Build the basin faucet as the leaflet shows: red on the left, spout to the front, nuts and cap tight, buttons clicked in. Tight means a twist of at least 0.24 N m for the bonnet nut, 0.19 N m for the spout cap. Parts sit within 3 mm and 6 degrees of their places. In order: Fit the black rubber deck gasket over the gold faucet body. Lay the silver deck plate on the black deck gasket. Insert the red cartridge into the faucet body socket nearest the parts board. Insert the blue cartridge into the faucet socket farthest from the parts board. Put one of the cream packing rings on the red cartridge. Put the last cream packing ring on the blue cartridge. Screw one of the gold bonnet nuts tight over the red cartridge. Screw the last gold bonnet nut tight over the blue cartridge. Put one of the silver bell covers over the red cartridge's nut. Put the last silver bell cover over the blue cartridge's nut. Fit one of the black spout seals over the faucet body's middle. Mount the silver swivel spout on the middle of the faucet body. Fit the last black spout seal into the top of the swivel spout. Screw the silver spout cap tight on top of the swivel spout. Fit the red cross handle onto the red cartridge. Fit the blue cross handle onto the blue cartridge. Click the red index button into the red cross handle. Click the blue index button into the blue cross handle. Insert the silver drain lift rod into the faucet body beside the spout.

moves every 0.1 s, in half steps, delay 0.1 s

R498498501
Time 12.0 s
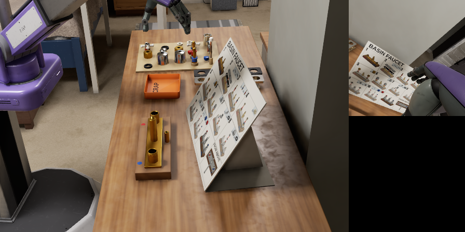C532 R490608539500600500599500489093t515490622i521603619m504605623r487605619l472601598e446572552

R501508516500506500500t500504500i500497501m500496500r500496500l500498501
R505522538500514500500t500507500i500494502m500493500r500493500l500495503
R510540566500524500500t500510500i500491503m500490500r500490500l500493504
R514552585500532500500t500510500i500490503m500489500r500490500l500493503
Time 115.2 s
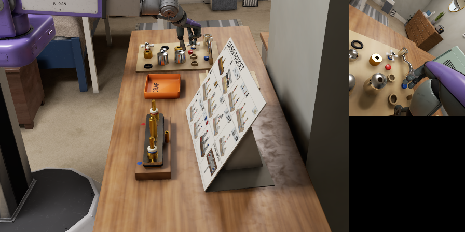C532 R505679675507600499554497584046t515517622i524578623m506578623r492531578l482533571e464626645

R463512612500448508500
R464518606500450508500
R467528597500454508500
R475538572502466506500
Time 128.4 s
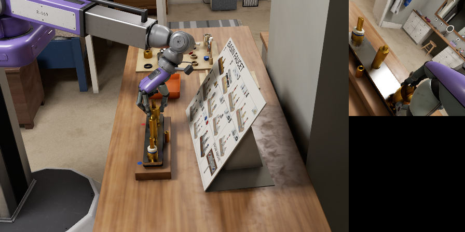C532 R476683556501600496405499469030t516523621i525567623m507568622r492528564l483531556e477630581

hold
R500500500500504500500
hold
hold
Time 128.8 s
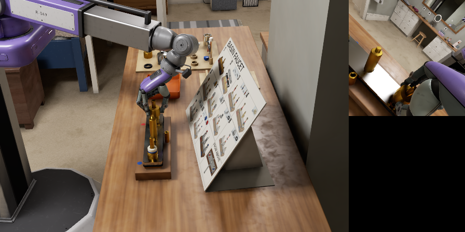C532 R476683556500600497402499482030t516523621i525567623m507568622r492528564l483531556e480630576

Rt503517496i497488497m499494499
R499502498502502499500t501508498i499495499m500497499r500500499
Rt500499500i501500500m501500500r500500501l499500500
R500500500500494500500i501500500m501501500r499500500l499500500
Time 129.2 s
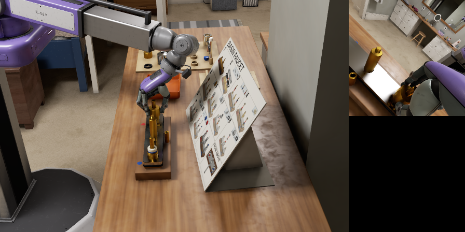C532 R476683556500600497402499482030t516522622i525567623m506568622r492528564l483531556e480631576

R500494500500470500500t500499500i500501500m500501500r500500499l501500500
R502486501500444500500m500501500r500500499l501500500
R502486501499418498500t500498500i499502500m500501500
R500492500499398498500t500495500i499506499m500505499r500500502l500500502
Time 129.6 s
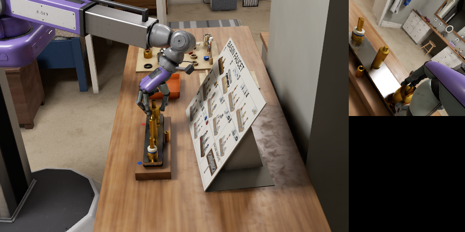C532 R476682556500600498409499458035t516521622i525570623m507571623r492528564l483531556e477630580

R498498501500386500500t500495500i499510499m500507499r500500503l500499505
R498498501498382501500t500497500i499508499r499502509l500500509
R498498501498382499500t499500500i499503500m499502500r499501507l500500506
R498498501498384499500m499500501l500501508
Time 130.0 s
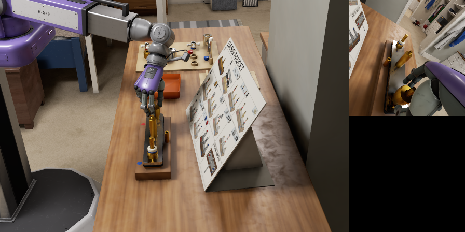C532 R477682556501600499466500406047t515516622i524579622m507578622r492529571l482530563e461629592

R498498501499384498500r500501503l500501506
R498498501499384498500i500499500r500501503l500502505
R496496499499388498500r500501503l500501502
R496496499499392498500r500501502l500501502
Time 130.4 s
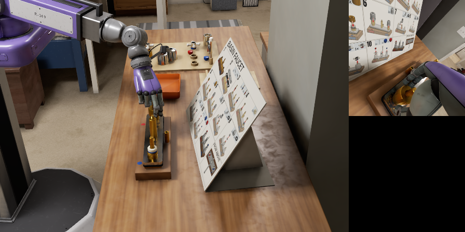C532 R477682556501600501544500410046t515517622i523578623m506578623r492530576l482532569e441628591

R498496499499394496500
R498498499501396496500
R497498497501394498500
R499498496502388499500
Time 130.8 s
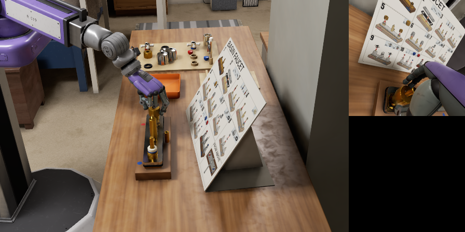C532 R476682557500600500593500463046t515517622i523578623m506578623r492531578l482532570e429628580

R499498498501384498500
R499498498501382498500
R499496498501382498500
R499496498502382499500
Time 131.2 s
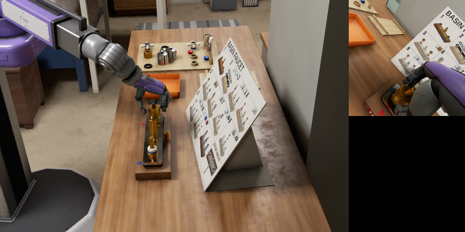C532 R476682556500600499591500540046t515517622i523578623m506578623r492531578l482532570e432628561

R499498498502382501500
R499498498502384501500
R499498498501396502500
R499498498501414502500
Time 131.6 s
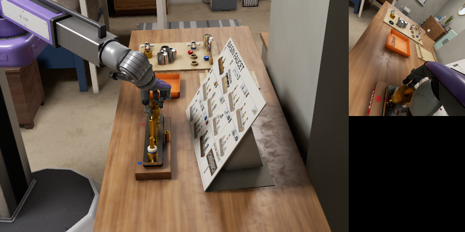C532 R476682556501600499534500594046t515517622i523578623m506578623r492531578l482532570e448629546

R498496501502442501500
R498496501502472501500
R498498501501492502500
hold
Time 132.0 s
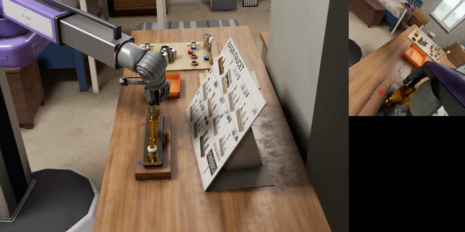C532 R476682556501600500501500600046t515517622i523578623m506578623r492531578l482532570e459629544

hold
R500498500500502500500t500501500i500498500m500498500
Rt500504500i500495500m500495500
Rm500495500
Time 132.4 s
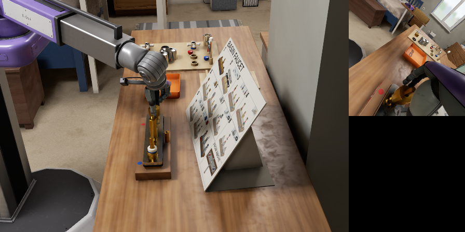C532 R476682556500600500501500600044t515518622i523577623m506576623r492531578l482532570e460629544

R498498501t500504500i500496500m500495500
R498498501500498500500t500503500i500496500m500495500
Rt500503500m500495500
Rt500503500i500497500m500499500
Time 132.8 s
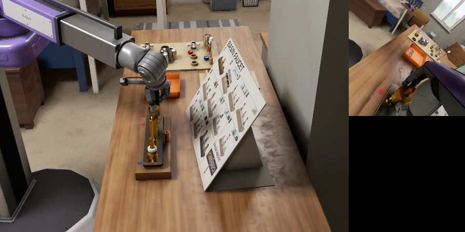C532 R476682556500600500500500600034t515522622i523571623m506570623r492531578l482532570e460629544

R498498501500506500500t500499500i500501500m500499499
R498498501500528500500t501511497i500496499m500493497r500499498l501500499
R498498501500556500500t502523493i499489498m500487495r500499496l501499496
R498498501500586500500t504530489i498485497m500483494l502499496
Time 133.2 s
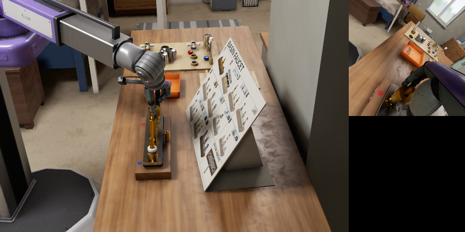C532 R476682556500600500512500599031t515523621i524569623m506570623r492531577l482532569e458629544

R498498501499606498500r500499496l502499496
R499498502499618498500t504529489i498485497m499482494r500499496l502500496
R498498501499620498500r500499496l501499496
R499500502499620498500r500499496l501499496
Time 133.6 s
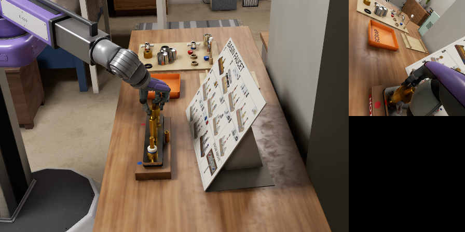C532 R476682556500600500576500565029t515524622i524568623m506569623r492530572l484531563e442628550

R499500502499618498500i498486496r500499496l500499496
R499500502499618498500t504530488r500499496
R498500501498618501500r500499496
R499498502498614501500r500500496l500501499
